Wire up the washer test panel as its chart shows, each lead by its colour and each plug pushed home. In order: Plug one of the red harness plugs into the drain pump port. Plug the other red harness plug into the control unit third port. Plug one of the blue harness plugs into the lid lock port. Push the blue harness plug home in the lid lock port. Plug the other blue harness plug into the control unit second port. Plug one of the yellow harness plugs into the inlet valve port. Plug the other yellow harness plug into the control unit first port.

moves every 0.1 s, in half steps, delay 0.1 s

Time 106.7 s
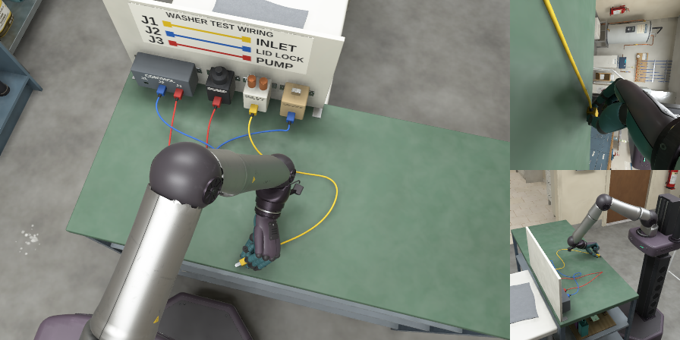C569 R493744284438570464545494411003t515534624i516559625m507544571r490540563l479539557e473633296

Rm500500497r500500497l500500498
Rm500500497r500500497l501501498
hold
Rm500500497r500501498l500501498
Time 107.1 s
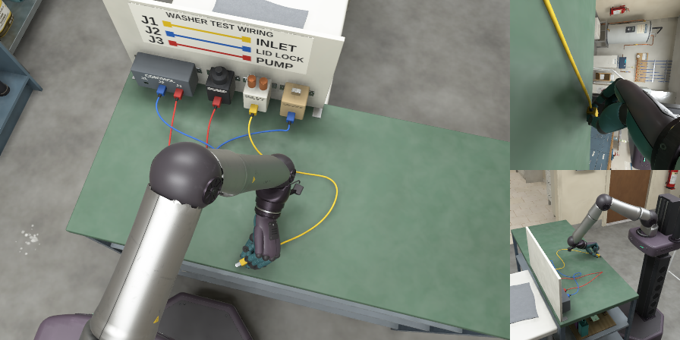C569 R493744284438570464545494411003t515534624i516559625m507544567r491540559l479540553e473633296

R499490498t501515496i502486495m500500497
R499474498i502485494r499501498
R498452501t502516495m500501498l500501499
R494432506500502500500r499501499
R485422522503508501500
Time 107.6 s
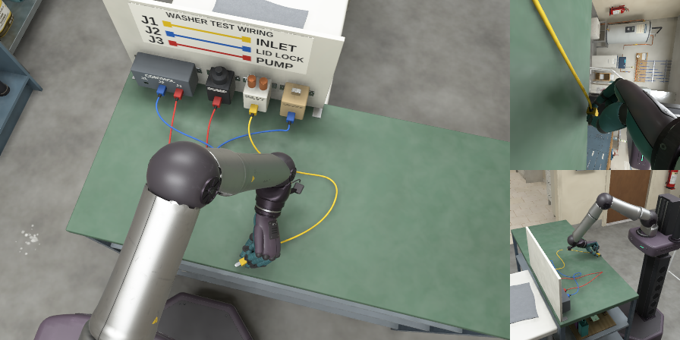C569 R493740284438570464545494411003t515534624i516558625m507545564r490541557l479541552e473630295

R471420542508518504500
R460434555515530507500r500502499
R456452560520536510500
R455470559524540508500
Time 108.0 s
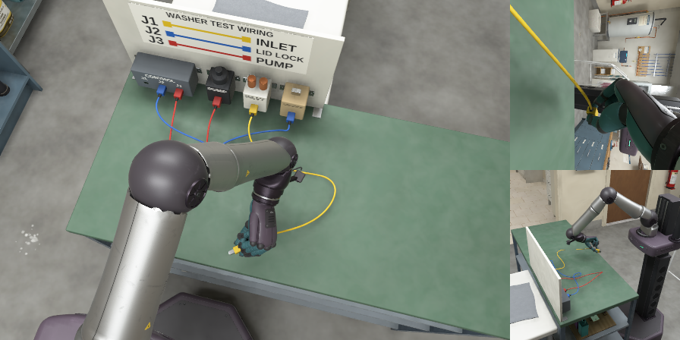C569 R489728290435570472537498407003t515534624i516558625m507545563r490542556l478541551e470621291

R456482554526542508500e519472470
R458490549528542507500
R459494546528542507500
R459498545529542504500
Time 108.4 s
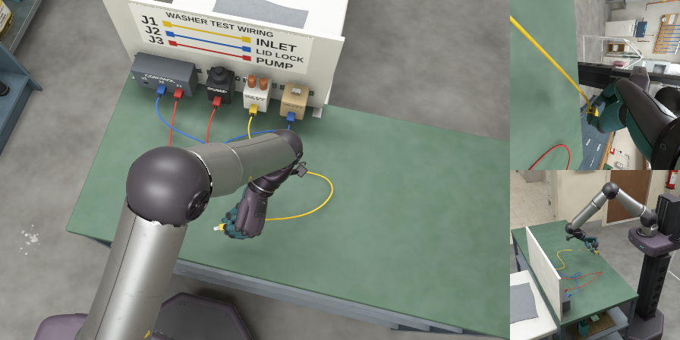C569 R482724301428570498515513402003t515534624i516558625m507545563r490543556l478541551e472616286

R459498545530540502500
R458500543529540498500
R457498541531540497500
R455500541530542496500
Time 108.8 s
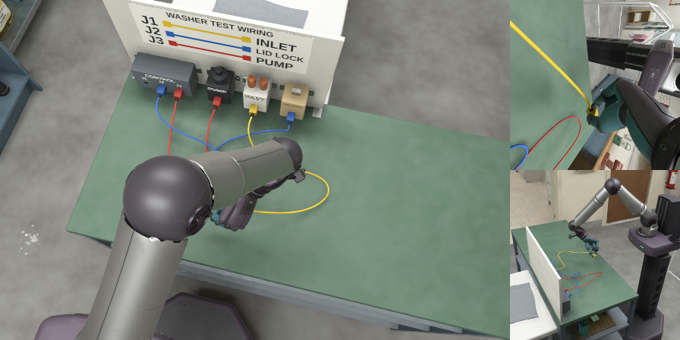C569 R475724310430567527492529405003t515534624i516558625m507545563r490543556l478541551e472611282

R455500541530542494500
R456500543529540492500
R454500544528540490500
R454500544528540490500
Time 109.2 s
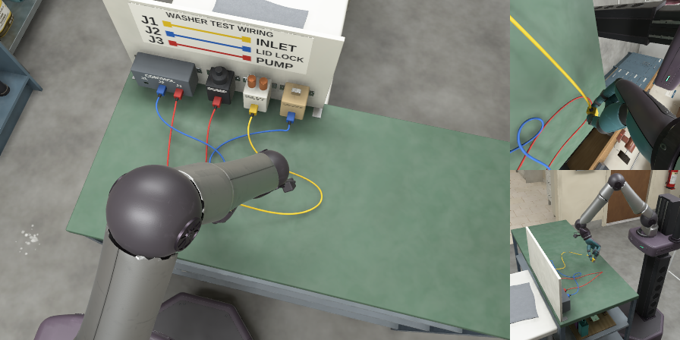C569 R469724318440562550473544414003t515534624i516558625m507545563r490543556l478541551e470605276

R452500545526540489500
R452500545525540487500
R451500547524540485500
R453500547526540482500
